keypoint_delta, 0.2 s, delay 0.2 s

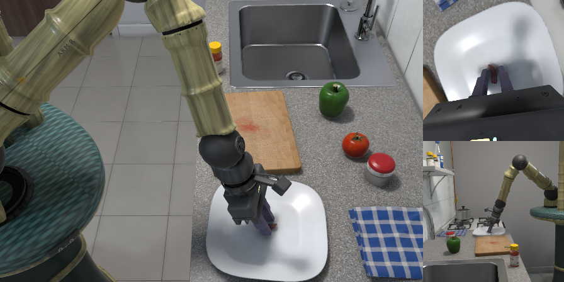R 88 740 474, 39 91 -11, -26 0 -96, 23. Camera 760, -2 72 69, 100 3 0

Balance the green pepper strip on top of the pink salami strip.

R498473508498500501498500501
